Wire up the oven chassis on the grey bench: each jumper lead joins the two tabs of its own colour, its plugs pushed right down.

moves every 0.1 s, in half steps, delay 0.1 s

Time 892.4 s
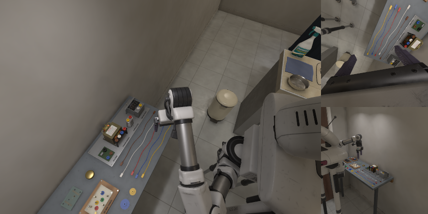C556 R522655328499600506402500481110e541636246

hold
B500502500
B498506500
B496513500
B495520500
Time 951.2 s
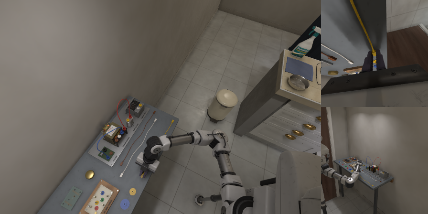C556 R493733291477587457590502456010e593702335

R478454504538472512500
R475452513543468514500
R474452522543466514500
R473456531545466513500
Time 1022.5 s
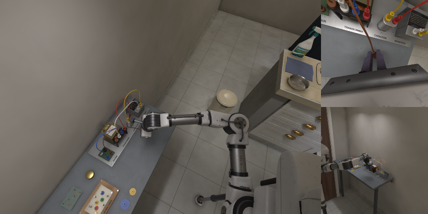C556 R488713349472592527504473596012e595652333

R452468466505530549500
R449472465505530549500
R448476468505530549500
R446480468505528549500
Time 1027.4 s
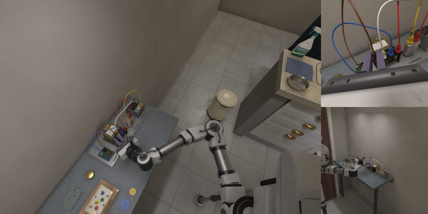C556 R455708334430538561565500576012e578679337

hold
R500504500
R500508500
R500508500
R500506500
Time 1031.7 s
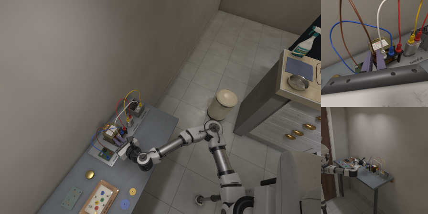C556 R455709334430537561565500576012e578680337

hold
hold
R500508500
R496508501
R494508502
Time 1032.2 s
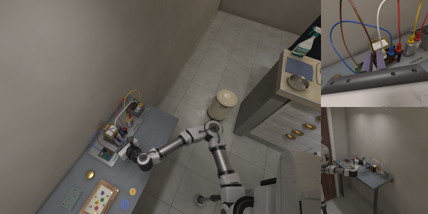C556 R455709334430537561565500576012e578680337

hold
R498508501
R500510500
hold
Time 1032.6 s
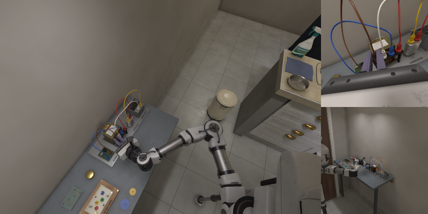C556 R455709334430537561565500576012e577680337

hold
R500500500
R498492501
R498488501
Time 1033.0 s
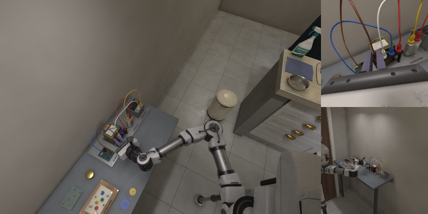C556 R455709334430538561565500576012e577680337

hold
hold
hold
R501502497
R503504497
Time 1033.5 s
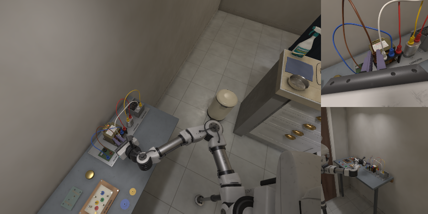C556 R455708334430538561565500576012e577679337

R503508497
R502508499e500500500
R500508500e500498500
R500506500
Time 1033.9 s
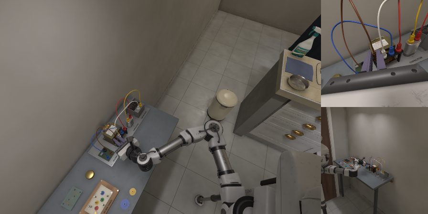C556 R455709334430538561565500576012e578680337

R500508500
R500510500
hold
hold
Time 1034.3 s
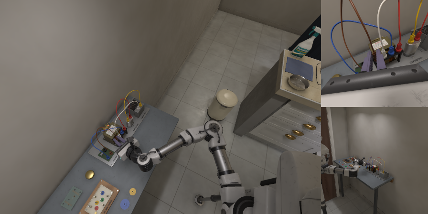C556 R455709334430537561565500576012e578680337

R502510499
R504510499
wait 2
R500508500
R496508501
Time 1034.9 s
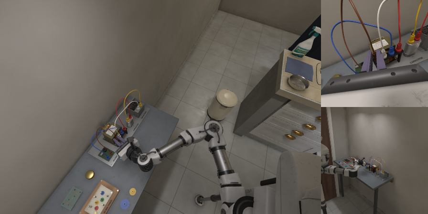C556 R455709334429536561565500576012e578681337

hold
hold
R498510501
R500510500
hold
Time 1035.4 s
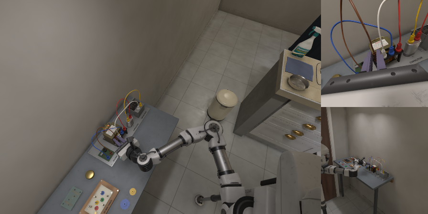C556 R455709334430537561565500576012e577680337

R500512500
hold
hold
R498500501
R498492501
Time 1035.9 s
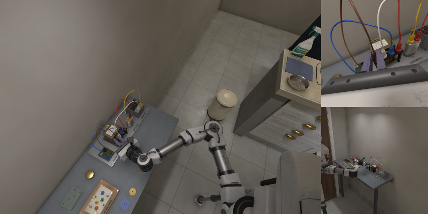C556 R455709334429536561565500576012e578681337

R498490501
R500492500
hold
hold
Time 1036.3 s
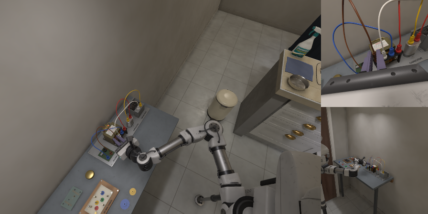C556 R455708334430538561565500576012e577680337

hold
R503502501
Re505498502
R503506501
R501508502
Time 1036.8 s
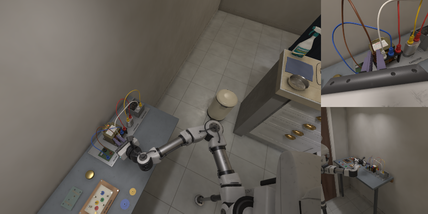C556 R455708334430538560565500576012e578679337

R501510502
R500508500
R500506500
R500508500
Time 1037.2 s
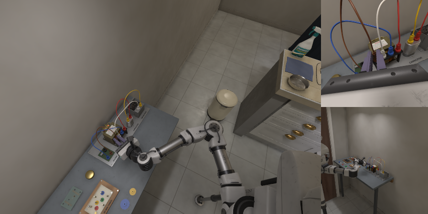C556 R455709334430537561565500576012e578680337

hold
hold
R502508499
R503508497
hold
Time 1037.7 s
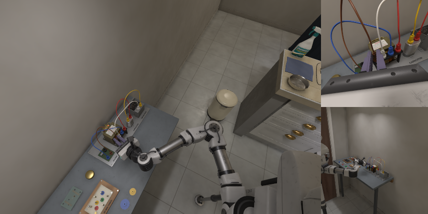C556 R455709334430537561565500576012e578681337

hold
R500508500
R496508501e496494501
Re496492499
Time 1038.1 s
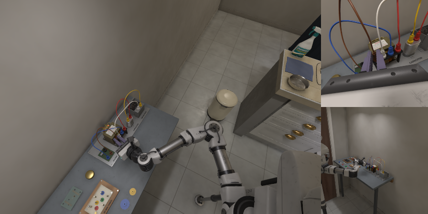C556 R456709334430536561565500576012e578681337

R496508501
R498510501
hold
R500510500
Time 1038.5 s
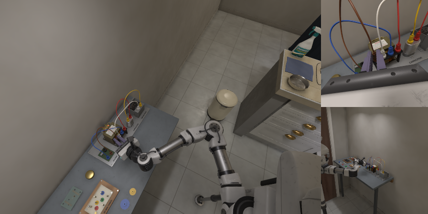C556 R456709334430537561565500576012e578680337

hold
hold
R498500501
R498494501499502498500
R496492501500512500500
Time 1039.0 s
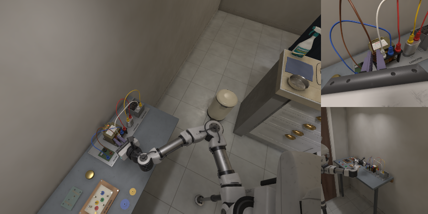C556 R456709334430537561565500576012e578680337

R498492501500524500500
R497496499500532500500e436500489
R498500501501534502500
R498500501501534502500
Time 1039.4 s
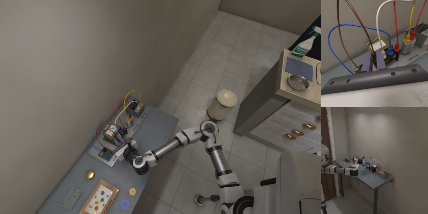C556 R455708335439537570576500566012e570680335

R498500501501534502500e436502483
R497498499503532501500
R499500498502530499500
R501500497500520500500
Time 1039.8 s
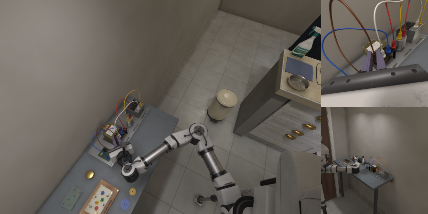C556 R455708335457536583589500546012e557681332

hold
hold
hold
R501500502
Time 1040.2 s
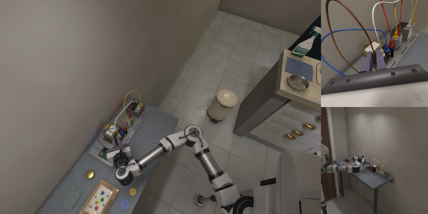C556 R455708335465536587593500538012e552681330

R501502504
R501504502
R500508500
R500508500
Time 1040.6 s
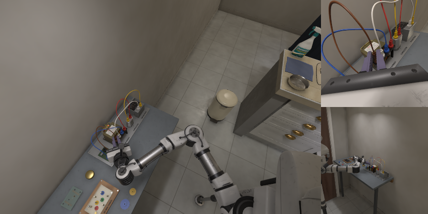C556 R455708335465536586593500538012e553682330

R500508500
R500506500
R500506500
hold
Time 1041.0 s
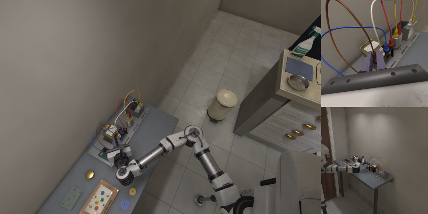C556 R455709335465535587593500538012e553682330

hold
R499512503
R497520503
R498526505e500504500
R496526506
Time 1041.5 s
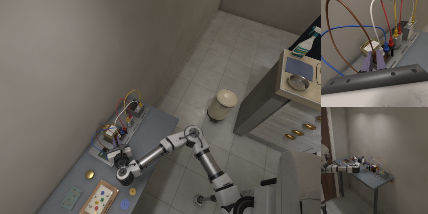C556 R455710335464535587593500538012e553683330

R496528508
R496530508
hold
hold
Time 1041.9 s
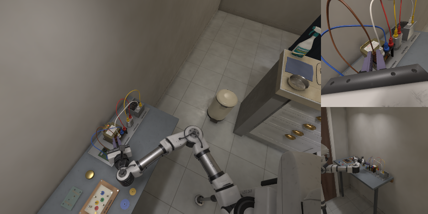C556 R455710335464533588593501537012e552683330

R498522505
R497516503
R499510503
R498506501497498497510
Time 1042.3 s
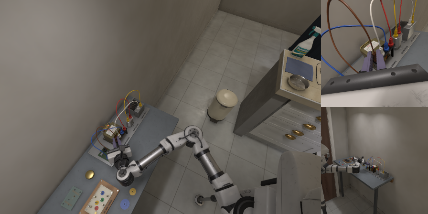C556 R455710335465533587593501537012e552683330

R498506501497498499503
hold
hold
hold
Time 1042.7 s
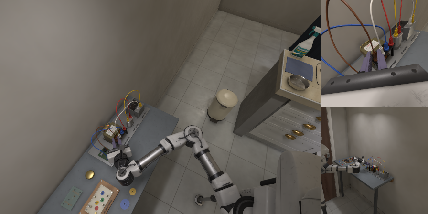C556 R455711335465535587593500538022e552683330

hold
hold
R500500500
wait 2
R500500500497488497500
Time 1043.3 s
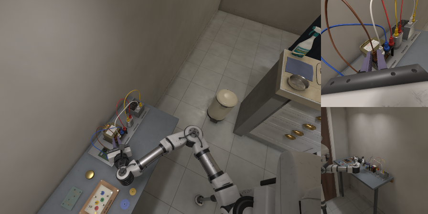C556 R455711335464535586592500538015e553683330

R500502500494474496500
R500502500492468495500e559490521
R499502498492466495500
R499500498492466495500
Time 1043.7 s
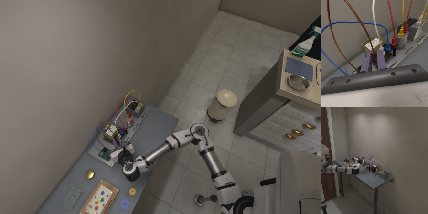C556 R455711335451540577584499554015e560682333

R501502497491466493500e559492515
R502502499491468493500
R502502499493468492500
R502502499493468492500
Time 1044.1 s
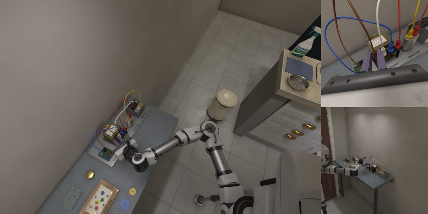C556 R455711334437547561569500572015e572680336

R502500499493466492500
R502500499495466491500e548472504
R502500499495470491500
R502500499496480495500
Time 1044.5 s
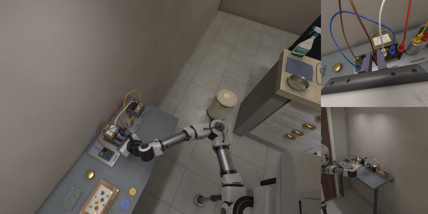C556 R455711334427554543550499586015e583678337

hold
hold
hold
R500502500499502498500
R500502500501502497485
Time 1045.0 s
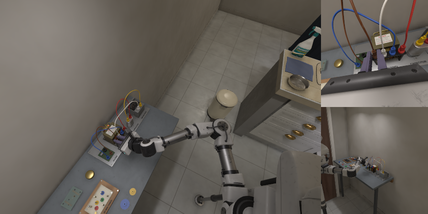C556 R456712334426555537545500589015e586675337

hold
R500502500500500500500
hold
hold
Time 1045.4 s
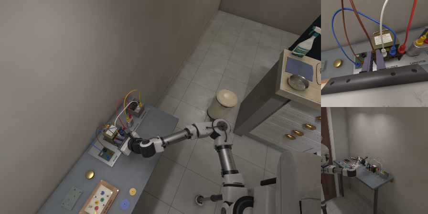C556 R456712334426556538546499589010e585675337

R498510501
R496518501
R495526504
R493532505
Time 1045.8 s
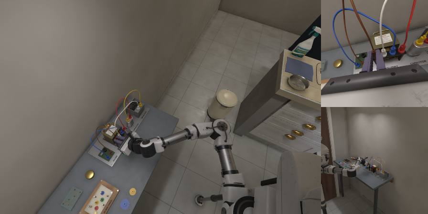C556 R456712334426555538546500589010e585676337

R493528505
R491530505
hold
R491528505
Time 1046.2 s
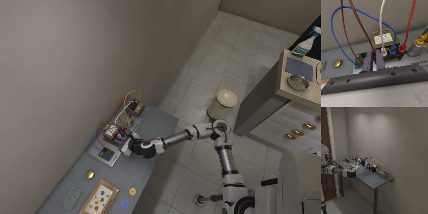C556 R456713334425554539545499589010e585678337

R495520504
R497510503e496488499
R499504503e497482499
R500500500497500497510
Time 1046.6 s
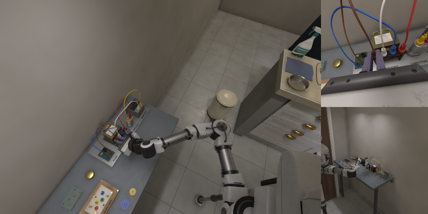C556 R456713334426555538545499589010e585677337

R500498500499500498505
hold
hold
hold
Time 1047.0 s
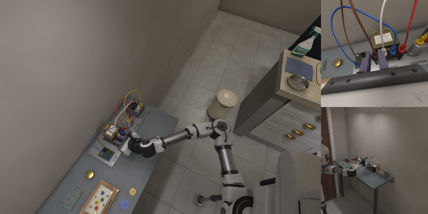C556 R456713334426556538545499589020e585675337

hold
hold
hold
R516492492
R533484484
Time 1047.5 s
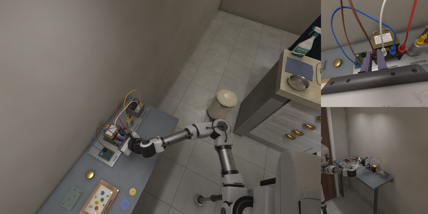C556 R456712334426556538545499589015e585675337

R547476477
R559474475499500498540e550476497
R573474478497496491540e568456493
R586476484494490483540e582446485
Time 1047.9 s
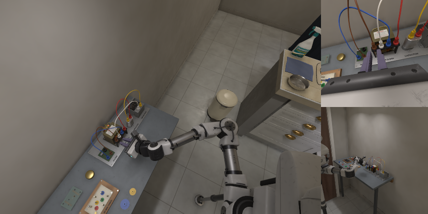C556 R467707329427557538545499589015e593672337

R594486496490486478540e589446476
R597496510489484476538
R596506525491484476500
R593512534493486479500
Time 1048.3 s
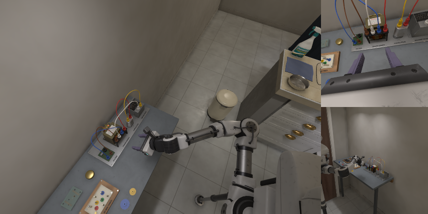C556 R486705329433569527536499593068e611662332

R591516540494490483500e580496467
R588520543495492485500e573502467
R586522545495494487500e569516469
R583524549495494491500e567526467
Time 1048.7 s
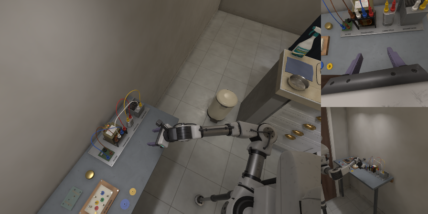C556 R505708337440578519529499596070e628661326

R573522544497496492500e553520470
R560520538498498494500e540516475
R544516527
R530510519499500498500
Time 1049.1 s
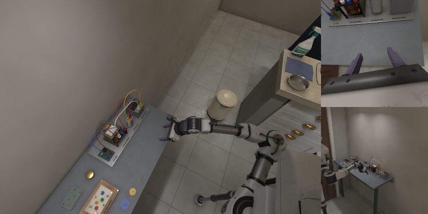C556 R519713345443581516526500596070e640665319

R514504510
R504502505
hold
hold
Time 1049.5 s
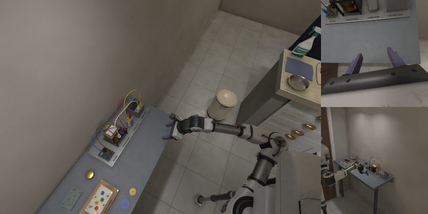C556 R522713347444581516526500596070e642667318

hold
hold
hold
hold
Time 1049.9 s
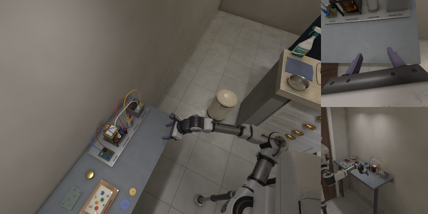C556 R522713347444581516526500596070e642667318

hold
hold
hold
hold
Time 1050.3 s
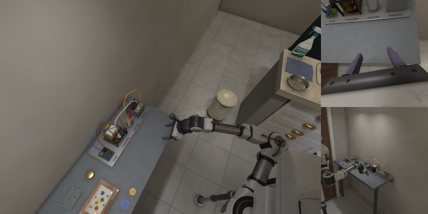C556 R522713347444581516526500596070e642667318

done
